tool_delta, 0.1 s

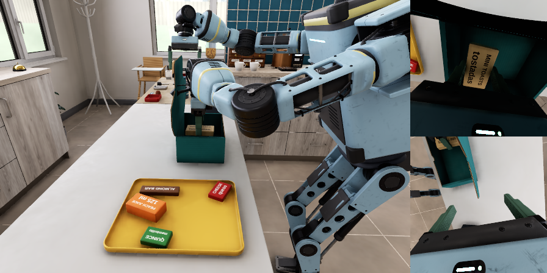R -87 151 1043, -2 95 -31, -100 -1 4, 110. L -15 328 779, 1 100 1, 8 -1 100, 54. Base. Camera 430, 1 42 91, 100 -1 0

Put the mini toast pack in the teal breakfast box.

R501500500 L503505547500501493497
